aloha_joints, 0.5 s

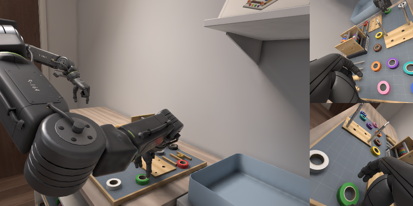R joints 8 62 -17 102 95 -70 -65, 414 -314 62, 0 0 -100, 23 97 0, 53, tips 13 7 105, 20 72 105, 5 72 105, -9 34 56, -18 33 50. L joints 115 71 -127 121 -80 38 163, 441 216 189, 1 0 -100, -52 85 0, 35, tips 12 -7 104, 13 -71 106, 5 -36 62, -8 -34 56, -18 -33 50. Torso joints 730. Base. Camera 19 -768 401, 67 71 -20, 73 -68 6
[2.008, 1.241, -2.224, 2.117, -1.397, 0.663, 2.845, 0.43, 0.012, -0.007, 0.104, 0.013, -0.071, 0.106, 0.005, -0.036, 0.062, -0.008, -0.034, 0.056, -0.018, -0.033, 0.050, 0.132, 1.085, -0.299, 1.772, 1.650, -1.217, -1.139, 0.66, 0.013, 0.007, 0.105, 0.020, 0.072, 0.105, 0.005, 0.072, 0.105, -0.009, 0.034, 0.056, -0.018, 0.033, 0.050, 0.730, 0.000, 0.000, 0.000]

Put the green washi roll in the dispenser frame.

[2.008, 1.240, -2.223, 2.116, -1.392, 0.663, 2.843, 0.43, 0.012, -0.007, 0.104, 0.013, -0.071, 0.106, 0.005, -0.037, 0.062, -0.008, -0.034, 0.056, -0.018, -0.033, 0.050, 0.125, 1.051, -0.321, 1.730, 1.627, -1.198, -1.179, 0.66, 0.013, 0.007, 0.105, 0.020, 0.072, 0.105, 0.005, 0.072, 0.105, -0.009, 0.034, 0.056, -0.017, 0.033, 0.050, 0.730, 0.000, 0.000, 0.000]
